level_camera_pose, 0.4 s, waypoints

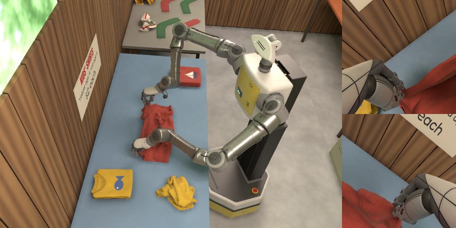R -99 1494 1432, -15 99 1, -99 -15 6, 0, tips 18 45 134, 26 57 137, 6 55 136, -11 51 131. L -125 1533 1066, -8 100 0, 100 8 -6, 0, tips 19 -52 130, 26 -62 136, 7 -59 134, -12 -54 132. Base. Camera 1590, 3 74 67, 100 -4 0
R475873608485599501401485506000t500500500i500500500m500500500r500500500 L469883517492600500600508494000t500500500i500500500m500500500r500500500 B500500500

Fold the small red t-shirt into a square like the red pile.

R479874608484599501402484506000t507545472i492470485m499484491 L471883516490599501599510494000t504468479i494527487m499512494
